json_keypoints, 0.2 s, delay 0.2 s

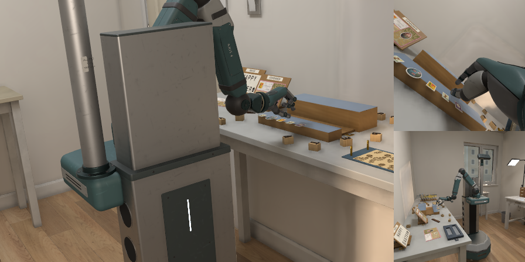R 83 -554 873, 1 -68 -73, 1 -73 68, 6, tips 15 32 124, 16 61 125, 7 44 74. Base. Camera -1060 518 1283, 82 -51 -28, -54 -83 -8
{"arm": {"points": [82.5, -472.4, 960.9, 83.3, -544.9, 864.5, 83.6, -563.6, 881.9], "thumb": [15.0, 32.2, 124.2], "index": [15.7, 61.5, 125.2], "middle": [6.6, 44.0, 74.3]}, "base": [0.0, 0.0, 0.000]}

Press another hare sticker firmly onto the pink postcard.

{"arm": {"points": [86.1, -452.5, 924.2, 87.3, -531.5, 833.1, 87.7, -549.0, 851.8], "thumb": [15.2, 32.4, 124.3], "index": [15.0, 61.0, 125.2], "middle": [6.6, 43.9, 73.8]}}
